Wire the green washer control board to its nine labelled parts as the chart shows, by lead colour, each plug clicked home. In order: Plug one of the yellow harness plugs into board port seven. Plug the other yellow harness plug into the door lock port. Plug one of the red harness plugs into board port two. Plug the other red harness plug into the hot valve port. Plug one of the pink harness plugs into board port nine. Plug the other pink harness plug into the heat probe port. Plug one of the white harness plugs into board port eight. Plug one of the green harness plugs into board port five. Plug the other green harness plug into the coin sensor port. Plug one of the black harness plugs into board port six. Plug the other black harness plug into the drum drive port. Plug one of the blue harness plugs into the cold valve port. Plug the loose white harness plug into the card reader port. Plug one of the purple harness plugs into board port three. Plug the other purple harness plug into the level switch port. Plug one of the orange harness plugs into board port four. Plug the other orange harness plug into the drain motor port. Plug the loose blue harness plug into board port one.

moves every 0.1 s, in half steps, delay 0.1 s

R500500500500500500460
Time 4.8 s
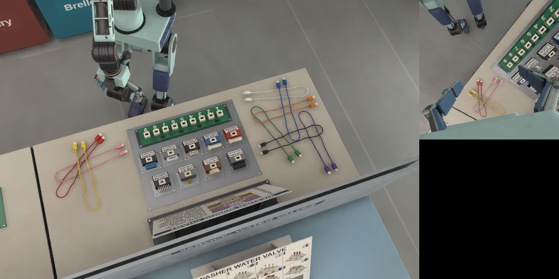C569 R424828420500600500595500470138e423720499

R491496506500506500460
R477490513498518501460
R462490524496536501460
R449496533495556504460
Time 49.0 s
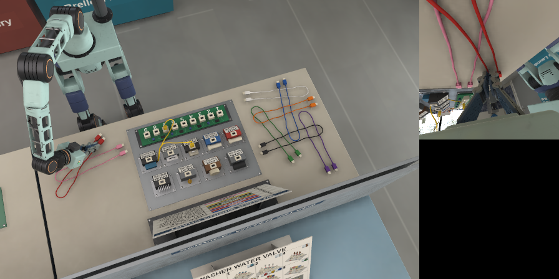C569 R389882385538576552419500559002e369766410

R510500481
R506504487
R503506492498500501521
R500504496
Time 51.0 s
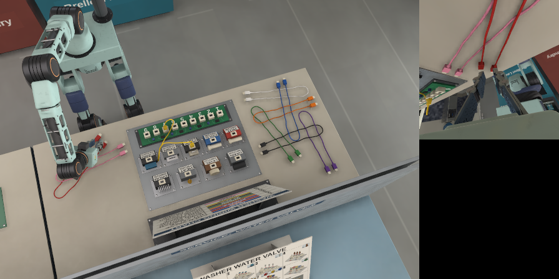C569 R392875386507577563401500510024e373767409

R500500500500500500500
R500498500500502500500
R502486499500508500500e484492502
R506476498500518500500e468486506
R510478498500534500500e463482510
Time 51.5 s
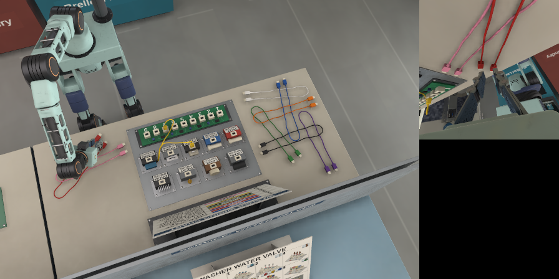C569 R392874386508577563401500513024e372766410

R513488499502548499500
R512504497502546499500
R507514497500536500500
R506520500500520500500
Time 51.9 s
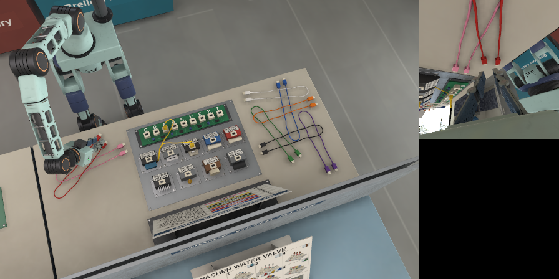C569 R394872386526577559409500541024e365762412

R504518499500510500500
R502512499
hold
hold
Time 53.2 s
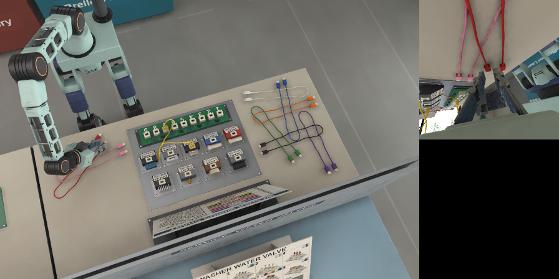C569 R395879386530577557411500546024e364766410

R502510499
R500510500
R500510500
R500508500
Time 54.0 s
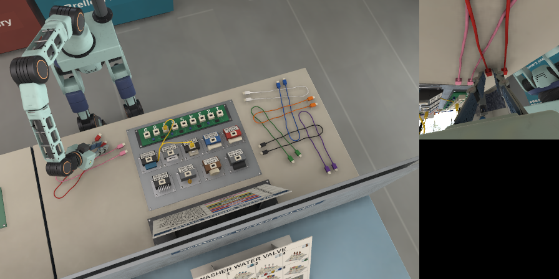C569 R395883386529577557411500546024e364768409

R500504500
R500500500
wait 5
R500500500500500500476
hold
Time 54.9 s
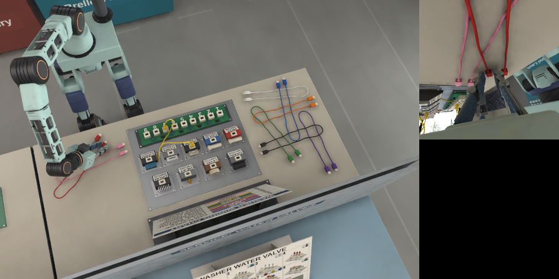C569 R395883385529577557411500546024e364769409

hold
hold
hold
R500486500
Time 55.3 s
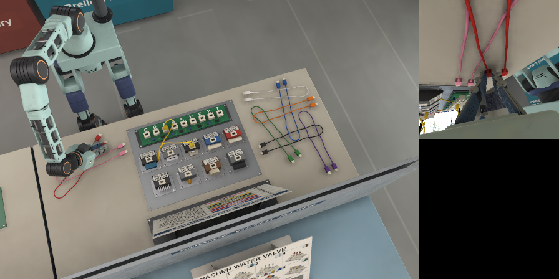C569 R395883385529577557411500546015e364769409

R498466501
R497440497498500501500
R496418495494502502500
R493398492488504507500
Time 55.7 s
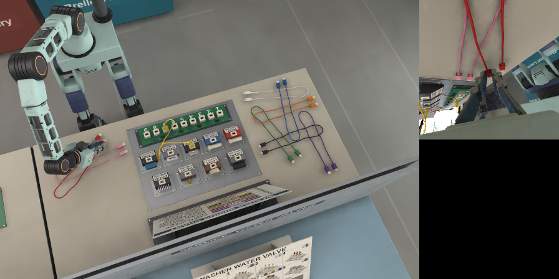C569 R395876385529577556411500546015e363764411

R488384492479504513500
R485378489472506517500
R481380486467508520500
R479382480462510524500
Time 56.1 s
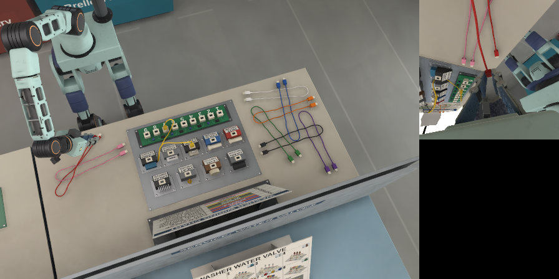C569 R392852383524587542413500550016e365743427

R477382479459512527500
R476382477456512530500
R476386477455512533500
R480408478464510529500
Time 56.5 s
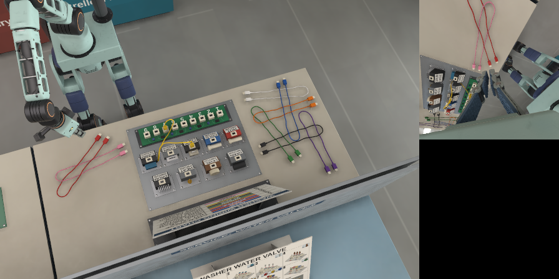C569 R388826379509599511418501557000e370725452

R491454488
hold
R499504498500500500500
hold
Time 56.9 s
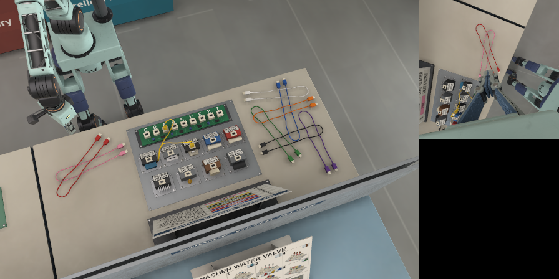C569 R385813376496600495421500561000e372721463

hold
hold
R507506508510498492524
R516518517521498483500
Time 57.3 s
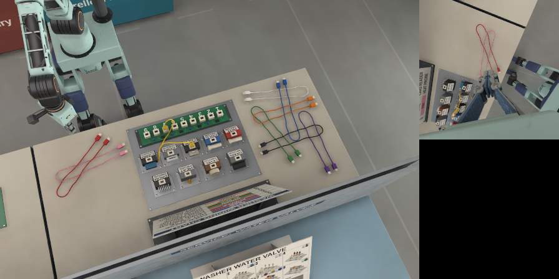C569 R385813376496600494421501561000e372721464

R521550522535496475500
R526584528544494470500
R529610529545494467500
R530626531543494468500
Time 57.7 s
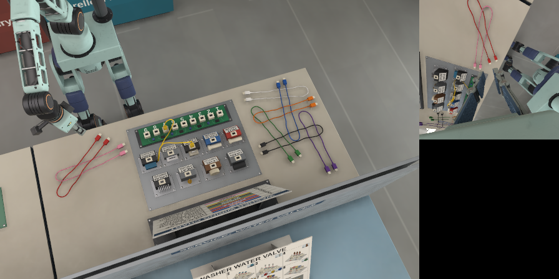C569 R389824381512598518419500558024e370726451

R526632528538496472500
R522630523533496476500
R517618517525496481500
R511604513517498489500
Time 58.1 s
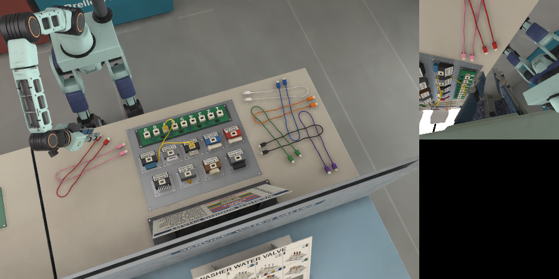C569 R395852387530583547416500555024e364744426

R507584508509500494500
R504566505
R501546502
R501530502
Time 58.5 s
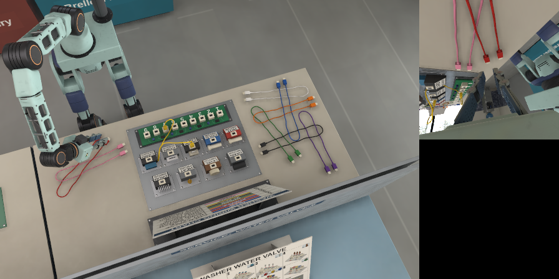C569 R397871389535576555416500554024e361758415

R500514500
R500504500500500500500
hold
hold
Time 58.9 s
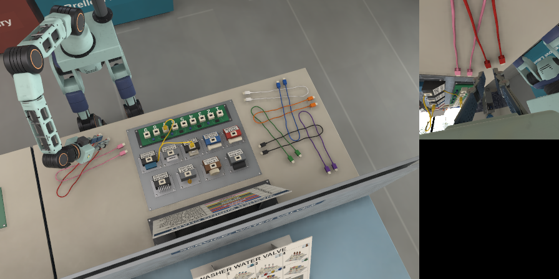C569 R397875389535576554416500554024e361760413

R498502501
R498506501
R501510502
R501512502
R501512502
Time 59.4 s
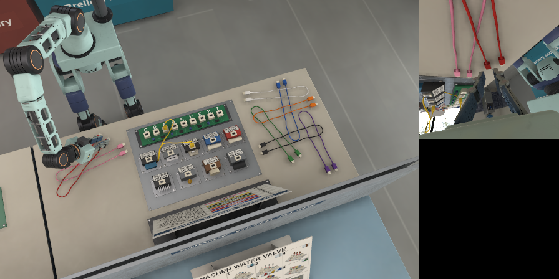C569 R397877389535577554416500554024e361761413

R499510503
R501510502
R500512500
R500512500
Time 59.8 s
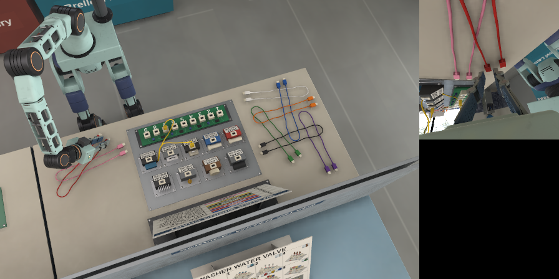C569 R397879390535577554416500554024e361762412

R500510500
R500508500
R500508500
R500508500
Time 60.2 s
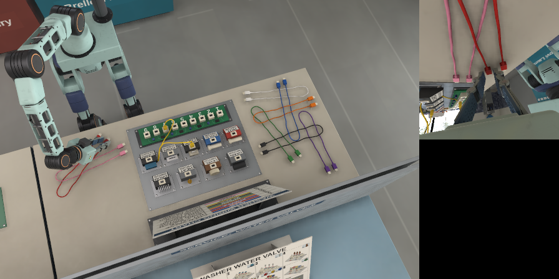C569 R397881390535577554416500554024e361764411

R500506500
R500506500
R500506500
hold
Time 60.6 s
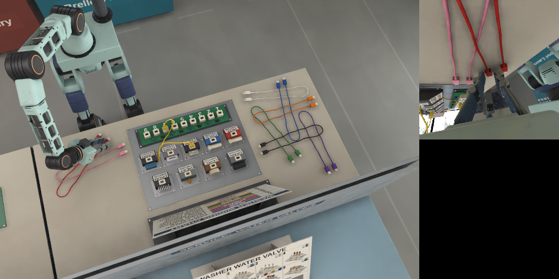C569 R397883390535577554416500554024e361765411

R499506498
hold
R500500500
hold
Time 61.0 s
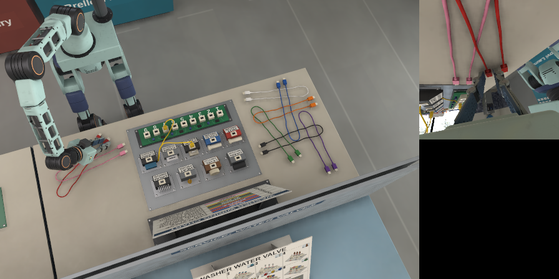C569 R397883390535576555416500554024e361765411

hold
hold
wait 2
R500500500500500500490
R500500500500500500490
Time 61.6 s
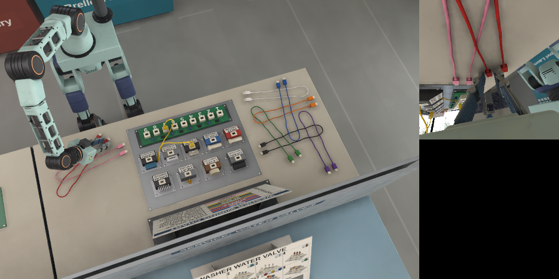C569 R397883390535577554416500554024e361765411

R500500500500500500478
hold
hold
hold
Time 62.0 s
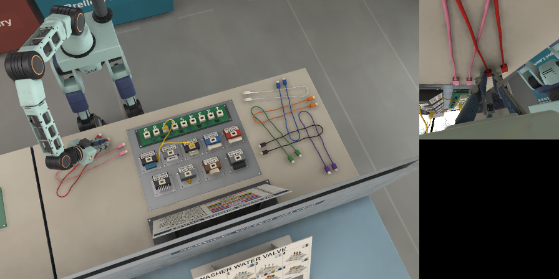C569 R397883390535577554416500554015e361765411

R499492498
R499472498
R497448499
R497424497496502501500
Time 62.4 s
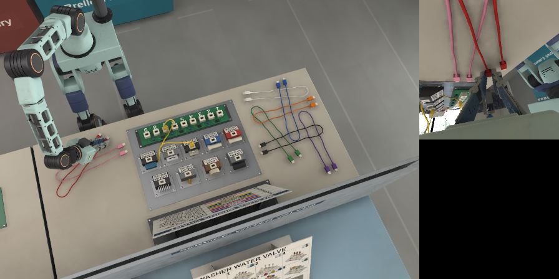C569 R397879389535577554416500554015e361763412

R493404492491502506500
R489386487482502514500
R484380487475504519500
R483378483468506523500
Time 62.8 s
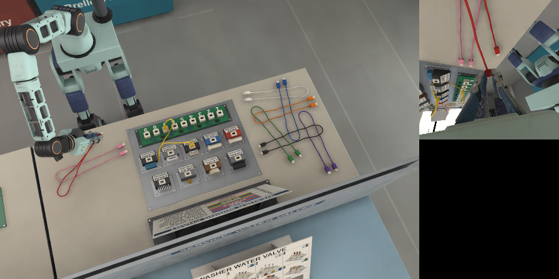C569 R395857387530584544417500556015e362748423

R479380478465508527500
R477382475462508530500
R474384472461508531500
R473384470458508534500
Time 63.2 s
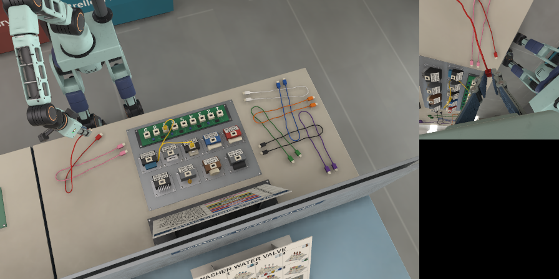C569 R390831382514598517421500561015e368728447

R473388470458508536500
R472388468457510539500
R474390467457510539500
R474390467460510540500
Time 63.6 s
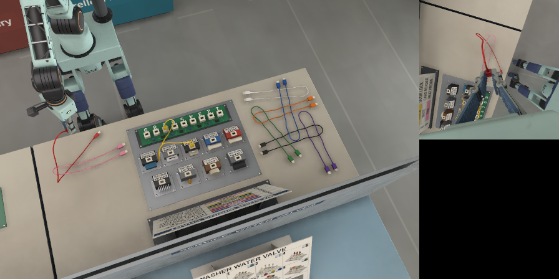C569 R384806376487598485425501566015e373719468

R475390469462510539500
R477388468463508536500
R478386472465506536500
R481388475470508533500
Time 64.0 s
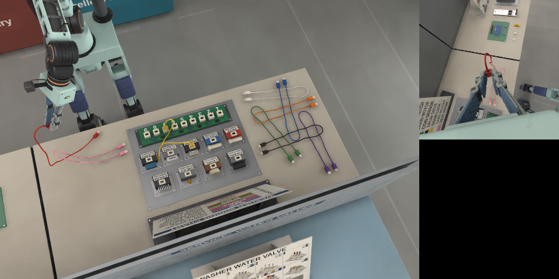C569 R379781369461583460429501571015e374718478

R485390478475508529500
R486400482482504520500
R491412488488502513500
R493428494
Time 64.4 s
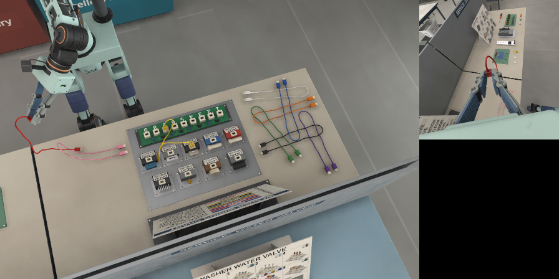C569 R376758365446567449432501574015e375717479

R498442494498500505500
R499458496
R499472498
R499486498500500500500
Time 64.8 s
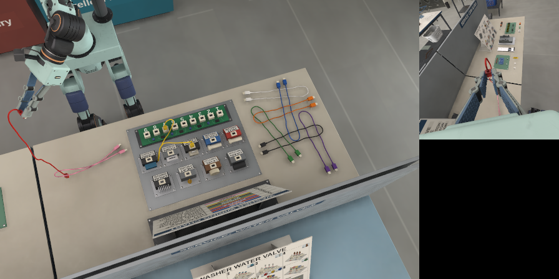C569 R375746364444564448433500574015e376718478

hold
hold
hold
hold
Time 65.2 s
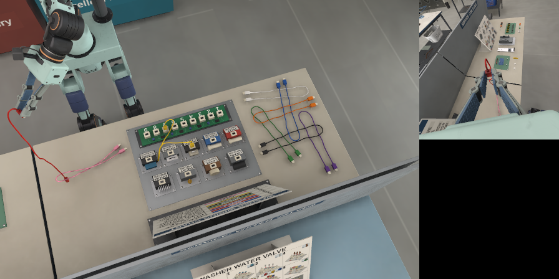C569 R375745364444564448433500574015e376718477

hold
hold
hold
hold
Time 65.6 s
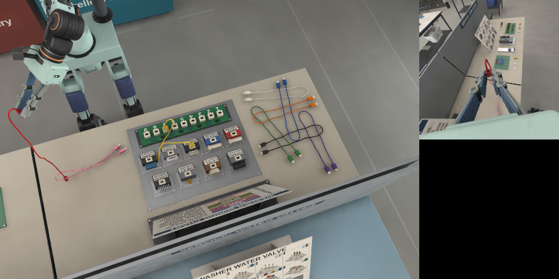C569 R375745364444564448433500574015e376718477

hold
hold
hold
hold
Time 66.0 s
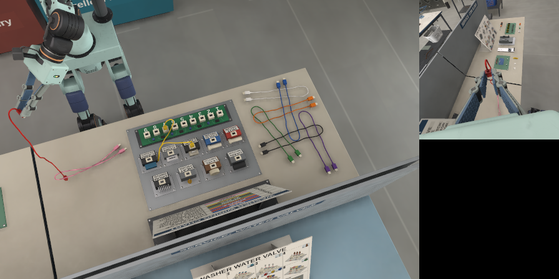C569 R375745364444564448433500574015e376718477

hold
hold
hold
hold
